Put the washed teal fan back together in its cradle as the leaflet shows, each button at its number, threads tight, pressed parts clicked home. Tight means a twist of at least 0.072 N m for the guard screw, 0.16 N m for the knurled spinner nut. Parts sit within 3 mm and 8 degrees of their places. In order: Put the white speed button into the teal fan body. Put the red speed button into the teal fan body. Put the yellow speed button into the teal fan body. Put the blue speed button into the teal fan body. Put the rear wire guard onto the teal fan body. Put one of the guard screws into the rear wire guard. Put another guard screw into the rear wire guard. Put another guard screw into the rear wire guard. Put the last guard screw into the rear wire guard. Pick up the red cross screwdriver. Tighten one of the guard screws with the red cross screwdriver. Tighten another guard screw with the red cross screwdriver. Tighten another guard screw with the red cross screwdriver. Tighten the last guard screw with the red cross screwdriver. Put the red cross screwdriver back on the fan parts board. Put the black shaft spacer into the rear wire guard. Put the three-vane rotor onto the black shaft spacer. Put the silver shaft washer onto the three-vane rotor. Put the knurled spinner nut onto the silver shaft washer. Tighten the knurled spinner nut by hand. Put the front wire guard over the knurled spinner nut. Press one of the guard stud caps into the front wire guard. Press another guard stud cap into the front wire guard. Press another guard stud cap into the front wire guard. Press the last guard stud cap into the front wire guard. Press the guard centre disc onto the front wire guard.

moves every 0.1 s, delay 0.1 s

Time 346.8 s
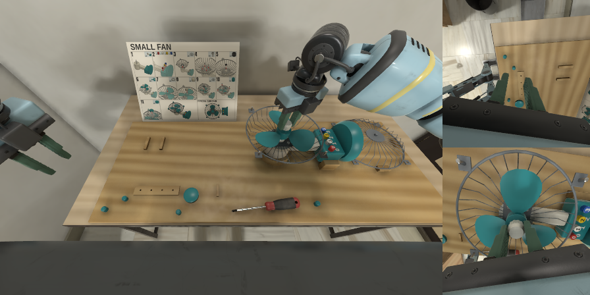C555 R552591333499600500597501524029e611548285 L413576294501600500530500595029e357539243 E500555

R501501500499560501500
R501501500499559501500
R501501500499558501500
R501501500500559501500
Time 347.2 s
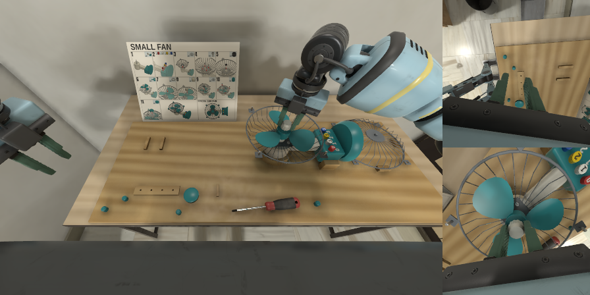C555 R552591333500600501581500441029e610550285 L413576294501600500530500595029e357539243 E500555

R501501500500559501500
R501501500500560501500
R501501499500561501500
R500501499500560500500e500501500
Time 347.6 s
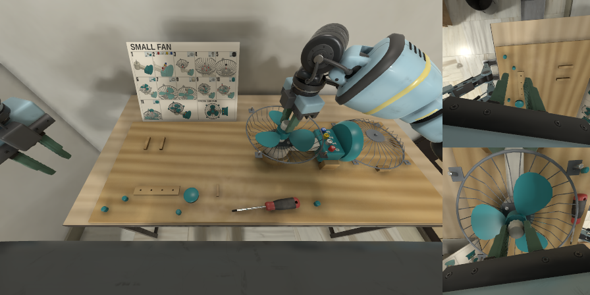C555 R552591333500600501506501400029e610552285 L413576294501600500530500595029e357539243 E500555

R500501500500560500500
R500501500499560501500
R500501500499560501500
R500501500500560500500
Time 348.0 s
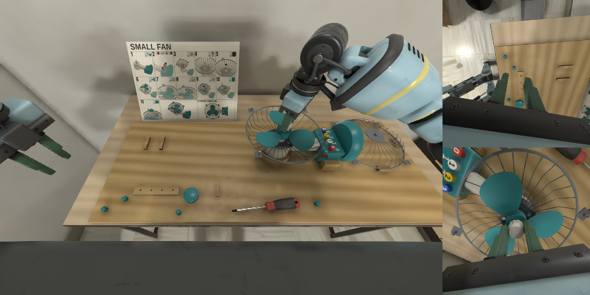C555 R552591333501600500426501432029e609552285 L413575294501600500530500595029e357539243 E500555

R500501499499560500500
R500501500499561501500
R500501500499561501500
R500501500500560501500
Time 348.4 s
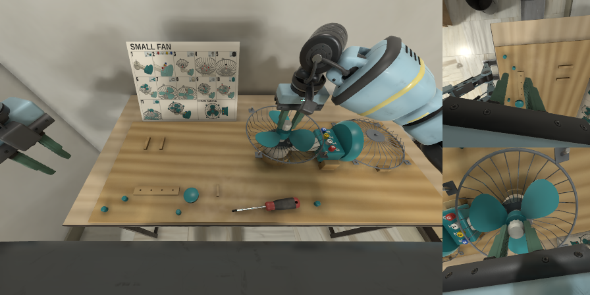C555 R552591332501600500400501504029e608555285 L413575294501600500530500595029e357539243 E500555

R500501500500560501500
R500501500499560501500
R500501500499560501500
R500501500500560501500
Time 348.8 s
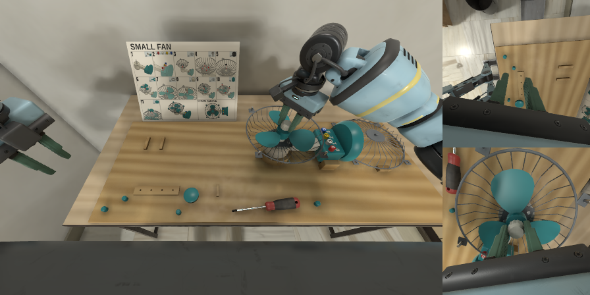C555 R551591332500600499449501586029e607557285 L413575294501600500530500595029e357539243 E500555

R500501500500557500500
R500501500499538500500
R500501500500515501500
R501501500500503500500
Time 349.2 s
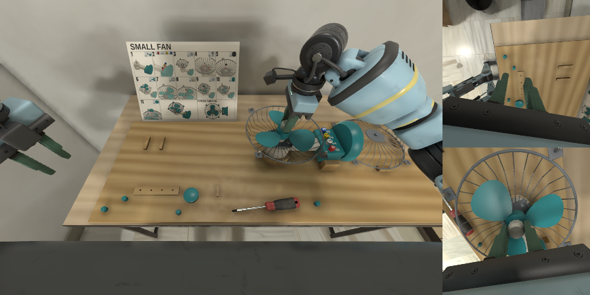C555 R551591333500600499513501599029e606559285 L413575294501600500530500595029e357539243 E500555

hold
R501501500500500500512
hold
hold
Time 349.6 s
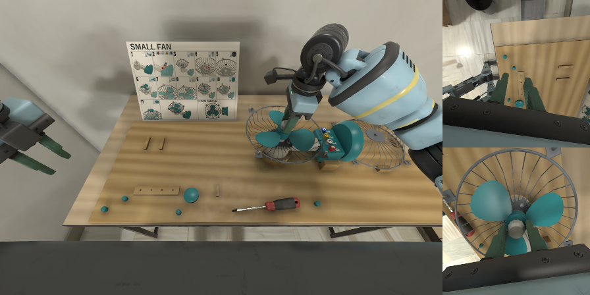C555 R552591333500600499514501599041e607560285 L413575294501600500530500595029e357539243 E500555

R499500500
R499500500500497500500e502494500
R500501500500477500500e508477500
R501501500501455500500e512464500
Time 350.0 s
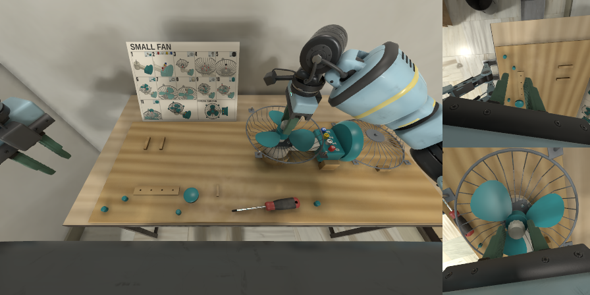C555 R551592333500600499509501600041e607559285 L413576294501600500530500595029e357539243 E500555

R501501500501443500500e511464499
R500500500501440500500
R500499500501440500500
R500501500500440500500
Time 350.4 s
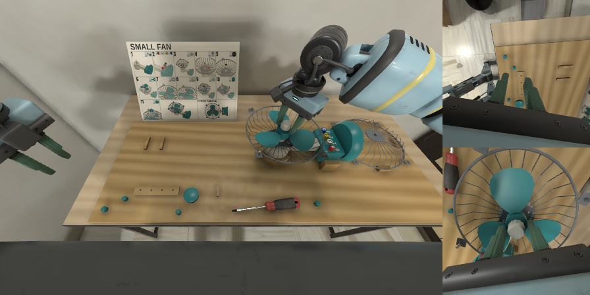C555 R552592333500600500432500574041e611546285 L413575294501600500530500595029e357539243 E500555

R500500500500440500500
R499500500501440500500e500496500
R499500500501440500500
R500500500501440500500
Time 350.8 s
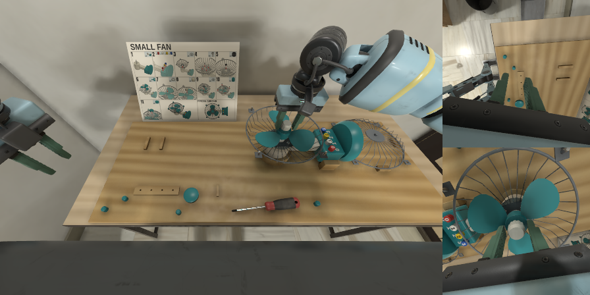C555 R552592333500600500400500494041e611546285 L413576294501600500530500595029e357539243 E500555

R501501500500439500500
R500500500500440500500
R500500500501441500500
R500500500501440500500e501496500
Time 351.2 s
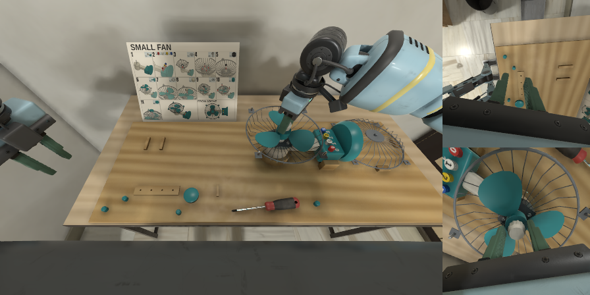C555 R552592333500600500442500418041e611546285 L413576294501600500530500595029e357539243 E500555

R500500500501440499500
R500499500501440499500
R500499500500440500500
R500500500500440500500
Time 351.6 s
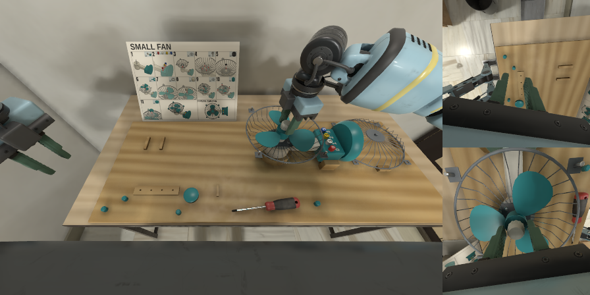C555 R552592332500600500527500404041e611544285 L413575294501600500530500595029e357539243 E500555

R500501500500440500500
R500500500501440500500e500496500
R500500500501440500500
R500500500500439499500
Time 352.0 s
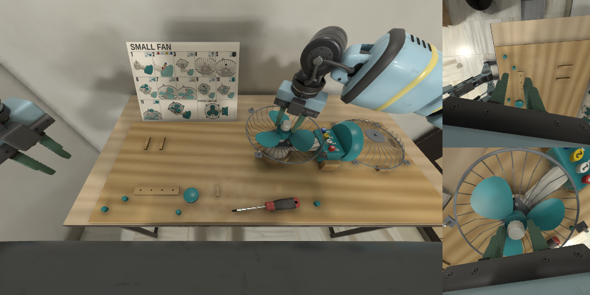C555 R552592333499600500592501460041e611544285 L413576294501600500530500595029e357539243 E500555

R500501500500440499500
R500500500500443500460
R500500500500462500500
R500500500500485500500
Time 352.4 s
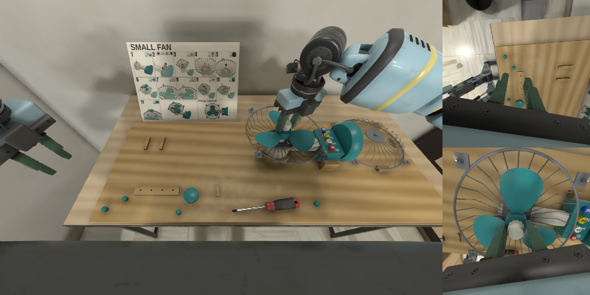C555 R552592333500600500594500535037e611544285 L413576294501600500530500595029e357539243 E500555

hold
hold
hold
R500500500500525500500
R500500500500550500500e502498499
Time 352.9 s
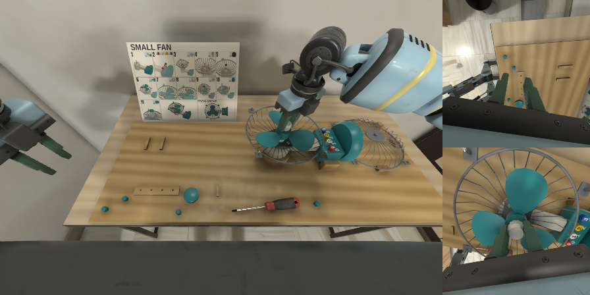C555 R552592333500600499588500547028e611544285 L413576294501600500530500595029e357539243 E500555

R500500500500559500500
R500500500500559500500
R500500500500560500500
R500500500499561501500
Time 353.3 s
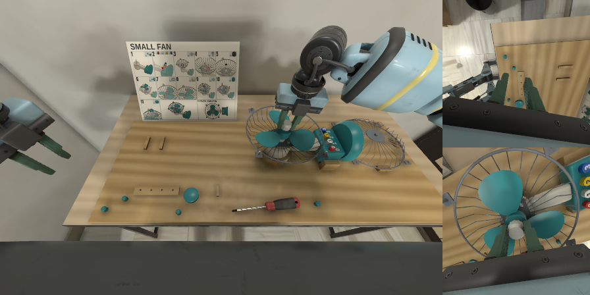C555 R552592332500600500595500470028e611544285 L413575294501600500530500595029e357539243 E500555

R500500500499560501500
R500500500500560500500
R500500500500560501500e500498500
R501500500499560501500
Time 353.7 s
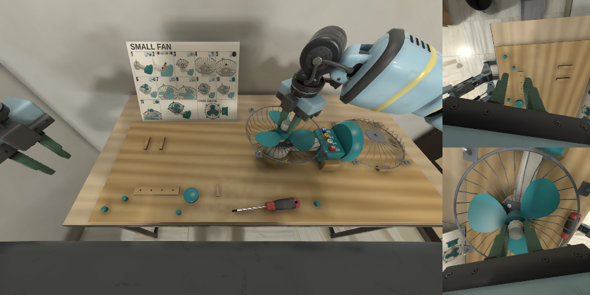C555 R552592333500600500536500407028e611545285 L413575294501600500530500595029e357539243 E500555

R501500500499560501500
R501500500500560501500
R500500500500560500500
R500500500499561501500
